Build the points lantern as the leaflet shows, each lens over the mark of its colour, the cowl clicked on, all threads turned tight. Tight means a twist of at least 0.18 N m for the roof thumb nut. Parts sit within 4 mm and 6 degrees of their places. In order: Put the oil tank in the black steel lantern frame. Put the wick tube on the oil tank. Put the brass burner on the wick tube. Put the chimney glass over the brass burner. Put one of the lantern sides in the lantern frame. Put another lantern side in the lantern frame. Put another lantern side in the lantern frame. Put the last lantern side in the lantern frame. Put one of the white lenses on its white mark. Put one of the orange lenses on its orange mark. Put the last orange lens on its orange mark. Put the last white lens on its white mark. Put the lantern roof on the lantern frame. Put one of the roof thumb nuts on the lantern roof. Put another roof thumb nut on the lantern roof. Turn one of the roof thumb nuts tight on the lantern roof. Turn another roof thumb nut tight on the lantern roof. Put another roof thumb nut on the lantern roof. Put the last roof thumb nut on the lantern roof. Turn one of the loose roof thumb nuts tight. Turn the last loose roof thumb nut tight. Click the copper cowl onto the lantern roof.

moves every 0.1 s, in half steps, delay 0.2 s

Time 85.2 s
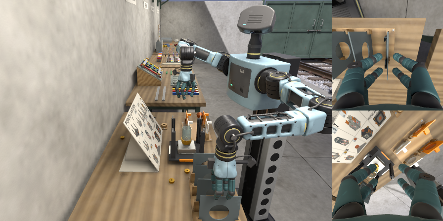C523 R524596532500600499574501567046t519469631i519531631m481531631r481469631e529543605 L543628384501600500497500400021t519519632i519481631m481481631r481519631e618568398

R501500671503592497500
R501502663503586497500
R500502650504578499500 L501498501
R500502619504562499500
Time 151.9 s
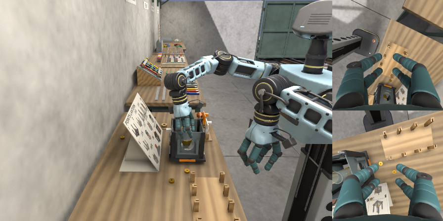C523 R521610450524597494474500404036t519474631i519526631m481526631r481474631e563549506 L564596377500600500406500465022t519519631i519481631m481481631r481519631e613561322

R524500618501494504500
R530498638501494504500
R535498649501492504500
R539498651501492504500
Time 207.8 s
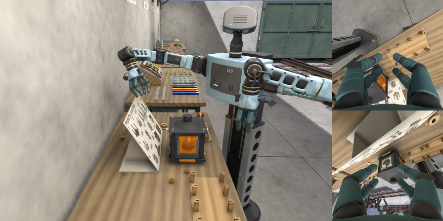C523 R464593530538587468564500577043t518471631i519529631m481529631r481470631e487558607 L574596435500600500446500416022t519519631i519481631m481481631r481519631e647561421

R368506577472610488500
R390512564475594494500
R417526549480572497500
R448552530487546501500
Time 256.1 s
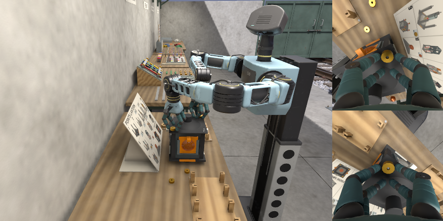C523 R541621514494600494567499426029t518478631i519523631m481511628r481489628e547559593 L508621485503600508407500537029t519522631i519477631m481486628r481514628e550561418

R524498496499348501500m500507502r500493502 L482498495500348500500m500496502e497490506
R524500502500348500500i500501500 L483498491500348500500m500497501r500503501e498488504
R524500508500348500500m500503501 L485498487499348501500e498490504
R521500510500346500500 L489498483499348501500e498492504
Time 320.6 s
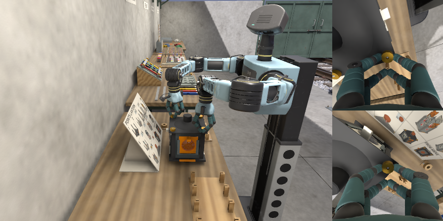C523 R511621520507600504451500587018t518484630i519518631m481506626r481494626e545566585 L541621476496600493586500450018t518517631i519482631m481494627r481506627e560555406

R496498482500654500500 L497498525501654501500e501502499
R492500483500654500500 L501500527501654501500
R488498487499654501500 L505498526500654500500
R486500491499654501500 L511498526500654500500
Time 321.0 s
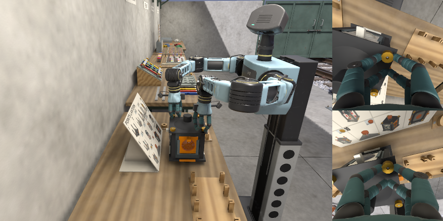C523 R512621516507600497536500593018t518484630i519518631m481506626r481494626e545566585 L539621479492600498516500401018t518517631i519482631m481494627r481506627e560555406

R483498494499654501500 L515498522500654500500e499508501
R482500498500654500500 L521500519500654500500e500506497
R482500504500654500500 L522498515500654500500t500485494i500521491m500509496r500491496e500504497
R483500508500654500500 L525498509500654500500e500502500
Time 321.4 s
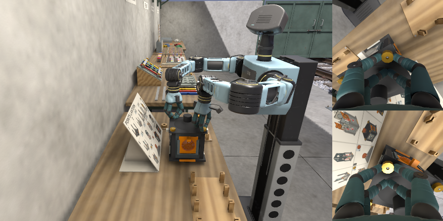C523 R509621513502600492595500531018t518484630i519518631m481506626r481494626e545566585 L540621483494600505434500425018t518516631i519482631m481494627r481506627e560557406

R484500512500654500500 L527498505500654500500e499506501
R487500518500654500500 L527500499500654500500e499506501
R490498521500654500500 L524500493501654499500t500486495i500520492m500508496r500492496e499510501
R494498523500656500500 L523498489501654499500e499508501
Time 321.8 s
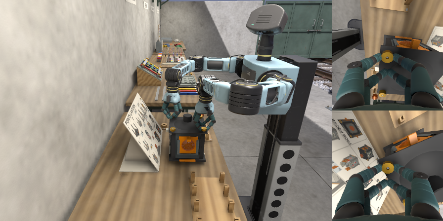C523 R505621514496600494585500447018t518484630i519518631m481506626r481494626e545565584 L543621484500600508400500503018t518516631i519482631m481494627r481506627e560557406

R498500521500648500500 L519498488501646499500e499502501
R502500517500606500500 L513498490500604500500t500487495i500519492m500507497r500493497e497504503
R504500510501558501500 L507500493500558500500e499502501
Lm500506497r500494497
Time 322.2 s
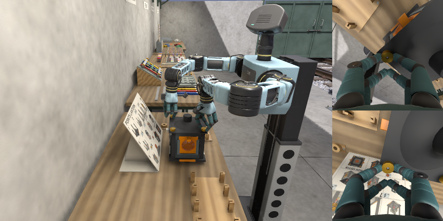C523 R503621517493600499513500401018t518484630i519518631m481506626r481494626e545564584 L547621483507600505438500578018t518516631i519482631m481494627r481506627e560558406

Lt500488496i500518493
hold
hold
R503498500500496500500t500508498i500488496m500495498r500505498 L501498501500496500500t500494498i500509497m500503499r500497499
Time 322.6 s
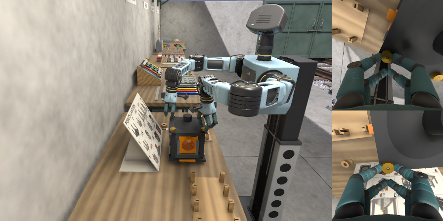C523 R503621518492600502488501401018t518484630i519518631m481506626r481494626e545564584 L547621482508600503460500592018t518516631i519482631m481494627r481506627e560558406

R503498500500494500500t500501500i500501500m500499500r500499500 L503498503500494500500t500499500i500499500m500501500r500499500
R503498500500492500500t500498500i500502500m500502500r500498500 L503500503500492500500t500502500i500498500m500498500r500502500
R503500497500484500500t500496500i500504500m500504500r500496500 L503500503500484500500t500504500i500496500m500496500r500504500
R503498492500446500500i500503500m500504500r500497500 L498498507500446500500t500506500i500495500m500491501r500509501
R506498486500402500500t500497500 L491498511499402501500m500489503r500511503
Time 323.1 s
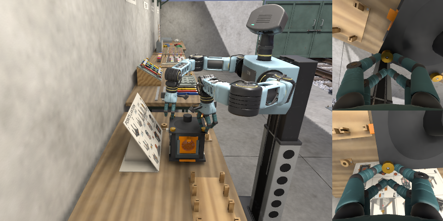C523 R503621518492600501490501400022t518482631i519520631m481506627r481492627e545564584 L547621482508600504458500591022t518518631i519480631m481493628r481507628e560558406

R509498483499366501500i500500499m500508502r500493502 L486498514499366501500t500502500i500499500m500489503r500510503e500494500
R512498483499352501500i500499500m500510503r500491503 L484498512499352501500i500501500r500508502e500488503
R516498485500348500500t501499500i500499500m500510503r500491503 L481498510500348500500i500502500m500495501
R519498488500348500500i500500501r500493502 L480498505500348500500
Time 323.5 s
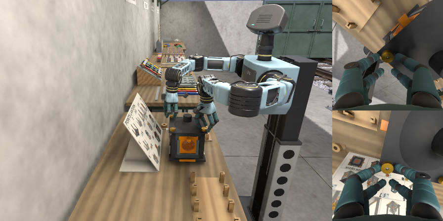C523 R503621516493600498534501406028t518479631i519523631m481511627r481489627e545564584 L546621483505600506423500564031t518523631i519476631m481483630r481517630e560558406

R521498491500348500500m500504501 L480500500500348500500
R523500495500348500500m500503501r500497501 L480500494499348501500e499494501
R525500501500348500500 L483498491499348501500e499490501
R525500506500348500500 L485498487499348501500m500499500e499492501
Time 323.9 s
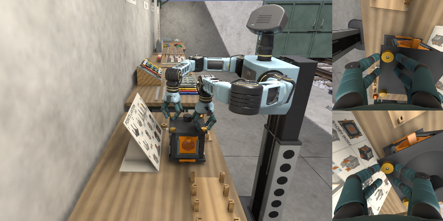C523 R506621513497600493594500465029t519478631i519522631m481520630r481480630e545565585 L542621484499600508402500482029t518523631i519477631m481478631r481521631e560557406

R522498512500348500500 L490498484500348500500e500490503
R520498515500348500500 L493500481500348500500r500501500
R517498517500348500500 L499500479500348500500
R514498520500348500500 L502498479499348501500
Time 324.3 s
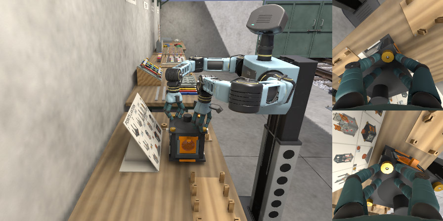C523 R510621514504600493587500549029t519478631i519522631m481522631r481478631e545566585 L539621482493600504450500413029t518523631i519477631m481478631r481522631e560556406

R508498523500346500500 L508498479499348501500e499496501
R504498524500346500500 L513498482499348501500e499494501
R498500524500348500500 L516498485500348500500e500494500
R494500523500348500500 L520500486500348500500e500496503
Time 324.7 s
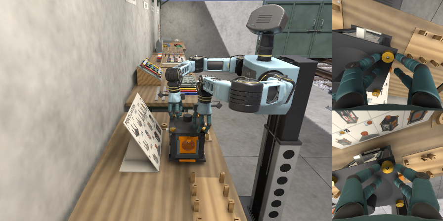C523 R512621517507600499518500598029t519478631i519522631m481522631r481478631e545566585 L539621478492600497534500406029t518523631i519477631m481477631r481522631e560555406

R491500520500348500500 L521500491500346500500
R487498518500348500500 L524500496500346500500
R484498512500348500500 L524498502500348500500
R481498510500348500500 L525498506499348499500e499498501
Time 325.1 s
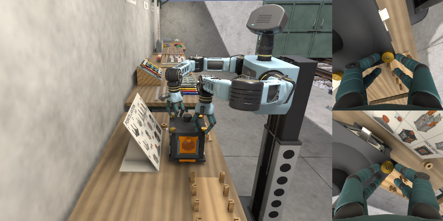C523 R511621520506600505436500577029t519478631i519522631m481522631r481478631e545566585 L542621476497600492594500466029t518523631i519477631m481477631r481523631e560554406

R480500502500348500500 L522498509499348499500e498496504
R480500500500348500500 L520500515499348499500e499496501
R480500494501348501500 L517500517499348501500e500496500
R483500491501354501500 L514502520499356501500e499498501
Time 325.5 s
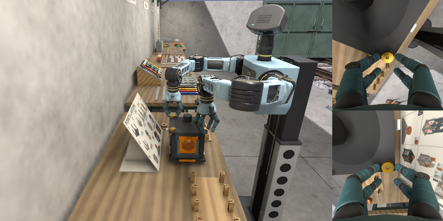C523 R507621522501600507400500501029t519478631i519522631m481522631r481478631e545565585 L546621476505600493586499550029t518523631i519477631m481477631r481523631e560554406

R489500491501396501500 L510500516499396501500e499500501
R496500496500442500500 L505500509500442500500e500500500
hold
hold
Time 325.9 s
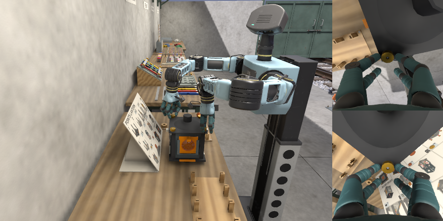C523 R504621521494600506430500428029t519478631i519522631m481522631r481478631e545564585 L548621479508600498524500597029t518523631i519477631m481477631r481523631e560554407

hold
hold
R504498502500504500500t500505500i500494499m500496500r500504500 L501498501500504500500t500495500i500505500m500504500r500496500
R504496502501506501500 L501498501500508500500
R504496502500508503500m500496500r500504500 L501498501500510500500t500495500i500505500m500504500
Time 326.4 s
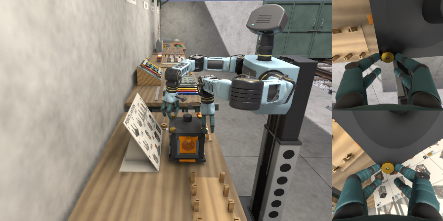C523 R504621520494600505437500422029t519478631i519522631m481522631r481478631e545564584 L548621479508600499514500599029t518523631i519477631m481477631r481523631e560554406

R504498504499516501500t500504500i500499500m500496500r500504500 L503498500500516500500t500498500i500501500m500504500r500496500
R508498506499550501500t500503499i500496499m500497499r500503499 L500498494500550500500t500500499m500504501r500496501
R513498510500590500500t500508497i500487495m500489496r500511496 L497498489500590500500t500495499i500507498m500504499r500496499
R518498510500624500500t500513494i500478491m500482492r500518492 L492498486500624500500t500490496i500516494m500512495r500489495e497504503
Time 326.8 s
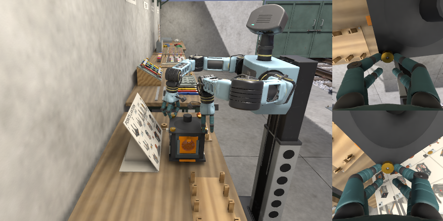C523 R504621520494600506434500425022t519482631i519519631m481518631r481482631e545564585 L548621479508600499520500598022t518519632i519480632m481482631r481518631e560554406

R521498508500642500500t500514494i500476490m500482492r500518492 L488500484500642500500t500485494i500524490m500519491r500482491e499500501
R524498505500650500500t500515494i500476490m500487494r500513494 L485500487501650501500t500485494i500524489m500517492r500483492e500496503
R525498501500654500500m500491496 L482500493501652501500t500484494i500524490
R526498495500654500500r500509496 L480498497500654500500r500491496
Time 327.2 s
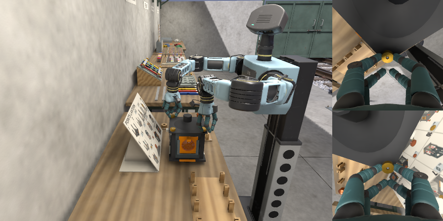C523 R506621522498600508403500475018t519483630i519518631m481506626r481494626e545565585 L546621477506600494571500570019t519517631i519482631m481493627r481508627e560554407

R521498491500654500500 L479498501500654500500
R519498488500654500500 L479498507500654500500e499500501
R516498485500654500500 L480498511500654500500
R510498482499654501500 L484498515500654500500
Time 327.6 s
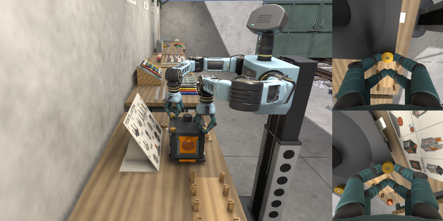C523 R510621521505600507419500559018t519484630i519518631m481506627r481494627e545566584 L543621475499600492600500490018t519517631i519483631m481495626r481506626e560555406

R506498480499654501500 L488500520500654500500
R500498480499654501500e500498500 L491500522501654501500e500504500
R498498480500656500500 L495498524501654501500e500502500
R492498483500656500500 L501498524501654501500e500498503
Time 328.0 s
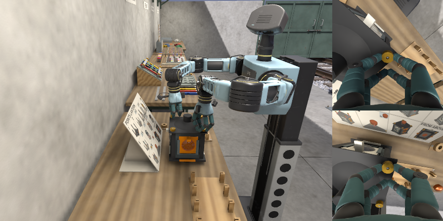C523 R512621518508600501493500600018t519483630i519518631m481506627r481494627e545567584 L540621477494600495556499417018t519517631i519483631m481495627r481506626e560555406

R489498486500656500500 L505498526500654500500
R485498490499654501500 L511500523500654500500
R483498494499654501500 L515500522500654500500
R482498498499654501500 L519500517500654500500e499504501
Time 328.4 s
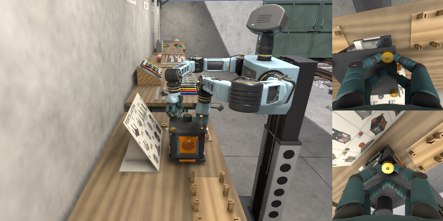C523 R510621514506600494573499568018t519483630i519518631m481506627r481494627e545566584 L539621481492600502471500404018t519517631i519483631m481495627r481506626e560555406

R480498502500654500500 L522498515501654501500
R483498508500654500500 L525498509501654501500
R484498512500654500500 L525500503500654500500
R486498517499654501500 L524500499500654500500e497506503
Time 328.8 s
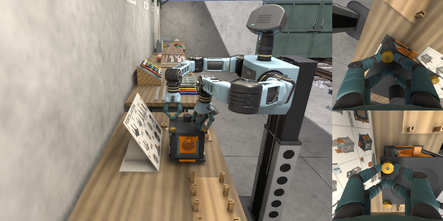C523 R507621513499600492599500487018t519483630i519517631m481506627r481494627e545566585 L541621484497600507408500461018t519517631i519482631m481495627r481506626e560556406

R488498520500654500500 L526500495500654500500e499502501
R494498523500656500500 L521500491501654499500e499500501
R497498523500648500500 L519500488501646499500
R501498518500606500500 L513500490500606500500
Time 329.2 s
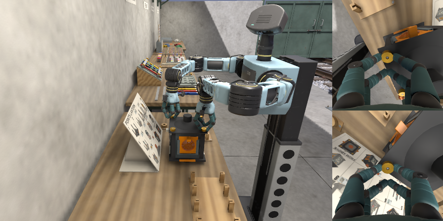C523 R503621515493600495553500415018t519483630i519518631m481506627r481494627e545565585 L545621484504600507411500546018t519516631i519482631m481495627r481506626e560558406

R501498510500558500500
hold
R503498503
hold
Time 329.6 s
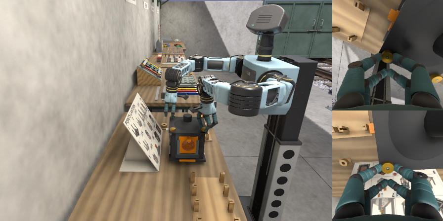C523 R503621518492600501489500401018t519483630i519518631m481506627r481494627e545565585 L547621482507600504459500591018t519516631i519482631m481495627r481506626e560558406

hold
R503498500500496500500t500507498i500488496m500495498r500505498 L503498503500498500500t500493497i500513495m500504498r500495498
R503498500500494500500t500499500i500499500m500501500r500501500 L503498503500494500500t501500500i500499500m500499500r500499500
R503498500500492500500t500498500i500502500m500502500r500498500 L503500503500492500500t500502500i500498500m500498500r500502500
R503498500500484500500t500496500i500504500m500504500r500496500 L501500504500484500500t500504500i500496500m500496500r500504500
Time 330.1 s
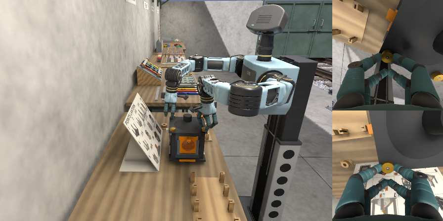C523 R503621518492600501488500401019t519483631i519518631m481506627r481494627e545565585 L547621482507600503460500592019t519517631i519482631m481494627r481506627e560558406

R504498493500446500500i500504500m500503500r500496500 L498498507500446500500t500504500i500496500m500496500r500505500
R506498486500402500500m500503500 L493496513500402500500t500503500
R507498482500368500500i500501500m500507502r500492502 L487496512500366500500i500499500m500492502r500507502e501496499
R512498480499352501500m500509503r500490503 L484498512500352500500m500491503r500509503e500490503
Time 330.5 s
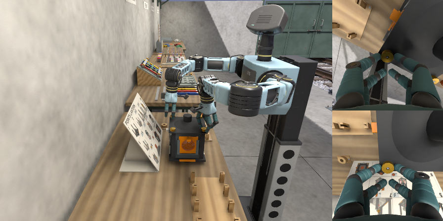C523 R503621517492600500505500400027t519479631i519522631m481510627r481491627e545565585 L547621482507600505445500583027t519521631i519478632m481490627r481510627e560558406

R516498485499348501500t500499500m500509503r500490503 L481500510500348500500m500491503r500509503e500488503
R519500488499348501500m500507502r500493502 L480500505499348501500m500493502
R523498492500348500500 L480500500500348500500r500504501
R523498495500348500500m500503501r500497501 L479498495499348501500m500497501r500503501
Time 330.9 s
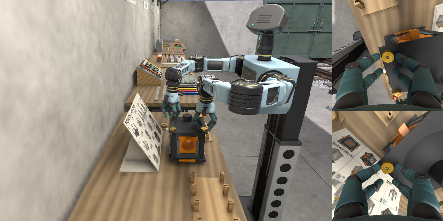C523 R505621514495600494577500436029t519478631i519522631m481519630r481481630e545566585 L544621484501600508401500515029t519522631i519477632m481481630r481519630e560557406

R524498499500346500500 L482498490500348500500e500496500
R524500505500346500500 L485498487500348500500e498490504
R522500512499348501500 L489498483500348500500e500490503
R522500515499348501500 L493500481499348501500e497492506
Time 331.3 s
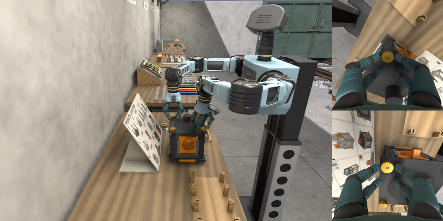C523 R508621513502600492598500518029t519477631i519522631m481522631r481478631e545566585 L540621483495600506424500434029t519522631i519477632m481478631r481522631e560557406

R518498519500348500500 L499500479499348501500e499498501
R514498520500348500500 L503500480500348500500e500496500
R508498523500348500500 L508498479500348500500e500494503
R504500524500348500500 L512498480500348500500
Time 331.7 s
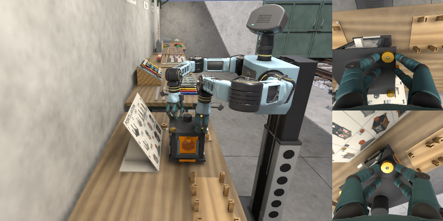C523 R511621515507600496549500587029t519477631i519522631m481522631r481478631e545567585 L539621480492600500501500400029t519522631i519477632m481478631r481522631e560555406

R498500524500346500500 L516498485499348499500
R494500523500346500500 L520500489500346500500
R490498518500346500500 L523500492499346501500e497500503
R487498515500348500500 L524500496499348501500e499496501
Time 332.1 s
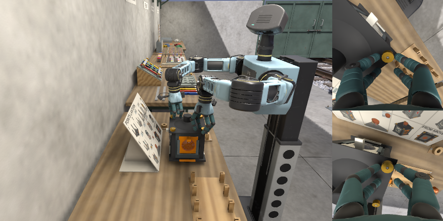C523 R512621519508600503465500594029t519477631i519522631m481522631r481478631e545566585 L540621476495600494577500437029t519522631i519477632m481478631r481522631e560555406

R484498512500348500500 L524498499499348499500e498496504
R481498510500348500500 L524498505500348500500e501496499
R480498505500348500500 L522498509500348500500e501498499
R480500500500348500500 L521500513500348500500e500500503
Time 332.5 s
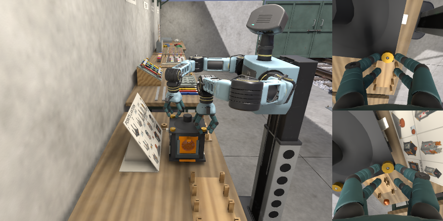C523 R509621522503600508406500533029t519477631i519522631m481522631r481478631e545566584 L544621476502600492598500519029t519522631i519477632m481478631r481522631e560554406

R480500494500348500500 L517500517500348500500e500496503
R483500491500354500500 L514500520499356499500
R490500493499396501500 L510500516499396499500
R496500496499442501500 L504500510500442500500
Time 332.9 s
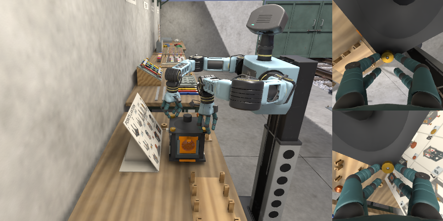C523 R505621521496600507414501449029t519477631i519522631m481522631r481478631e545565584 L547621478507600496549500587029t519522631i519477632m481478631r481522631e560554406

hold
hold
hold
hold
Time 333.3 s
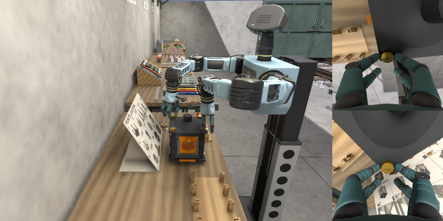C523 R504621520494600505437500422029t519477631i519522631m481522631r481478631e545565585 L548621479508600499515500599029t519522631i519477632m481478631r481522631e560554406

R503498503500504500500t500504500i500494500m500495500r500505500 L504498502500504500500t500496500i500506499m500504500r500496500
R504498504503506500500 L504498499499506499500
R504498504503508500500t500504500i500494500r500505500 L504498499497508500500t500496500i500506499m500505500r500496500
R504500504500516500500t500504500i500499499m500496500r500504500 L501500499499516501500t500496500i500501500m500504500r500496500
R508500506500550500500i500493498m500496499r500504499 L500500494500550500500t500498499i500504499m500503499r500497499
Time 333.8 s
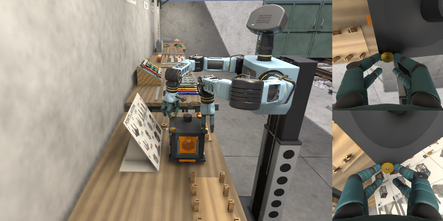C523 R504621520494600506436500424023t519481631i519520632m481518631r481481631e545565585 L548621479509600499517500598023t519519631i519480631m481481631r481519631e560554406

R514500509500590500500t500508497i500484494m500488495r500512495 L497500489500588500500t499492497i500512496m500511496r500489496
R520500509500624500500t500511495i500478491m500483492r500517492 L493500484500622500500t499487495i500521491m500518492r500482492e499504501
R522500509500642500500t500512494i500477490m500483492r500517492 L489500486500642500500t500486495i500523490m500518492r500482492e497502503
R524498505500650500500t500513495i500477490 L486498488500650500500t500485494i500523490m500513494r500487494e499498501
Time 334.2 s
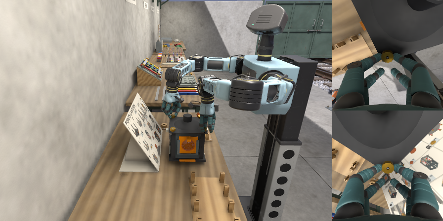C523 R505621521496600508415501448019t519483631i519518631m481511629r481489629e545565584 L547621478507600496547500588020t519517630i519482631m481488629r481512629e560554406

R525498501500654500500m500491496 L483498491500654500500
R526498495500654500500 L480498497500654500500m500509496r500491496
R523498492500654500500 L480498502500654500500e499500501
R520498486500654500500 L481498507500654500500
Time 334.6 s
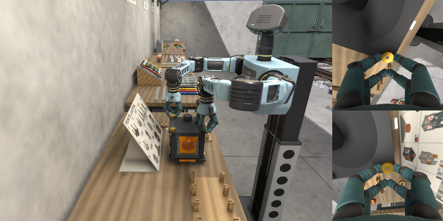C523 R509621522503600508405501530018t519483630i519517631m481506627r481494627e545566584 L544621475502600492597500523018t519517630i519483631m481494626r481506626e560554406

R517498483500654500500 L483498511500654500500
R512498480500654500500e500498500 L486498517500654500500
R508498479500654500500 L488498520500654500500e499502501
R503498480500654500500 L492498521501654499500
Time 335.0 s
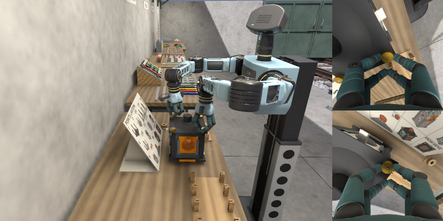C523 R511621519508600503462500593018t519483630i519517631m481506627r481494627e545567585 L541621476495600493580500440018t519517630i519482631m481494627r481506627e560555406

R498498480499654501500 L497498523501654499500
R492498483499654501500 L502498526501652499500e499502501
R489498486500654500500 L508498526501652501500e499504501
R486498488500654500500 L514498523501654501500e500502500
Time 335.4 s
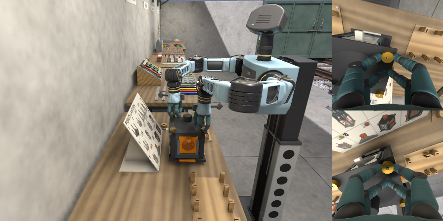C523 R511622515507600496547500588018t519483630i519517631m481506627r481494627e545566585 L539621479492600500504500400018t519517630i519482631m481494627r481506627e560556406

R482498493500654500500 L517498520501654501500e500504500
R482498498499654501500 L521498516500654500500e500504500
R480498502499654501500 L524498513500654500500e499504501
R481498507500654500500 L527498508500654500500e499506501
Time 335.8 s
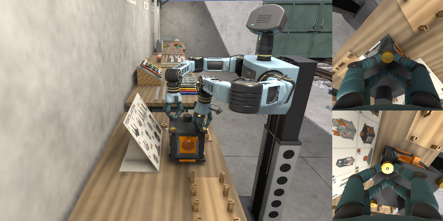C523 R508622513502600492598500520018t518483630i519517631m481506627r481494627e545566585 L540621483494600506426500433018t519517630i519483631m481494627r481506627e560556406

R483498511500654500500 L527498502500654500500e499508501
R486498517500654500500 L526498498500654500500e499508499
R488498520500654500500 L524498493500654500500e497508503
R494498523500654500500 L523498489500654500500e497508503
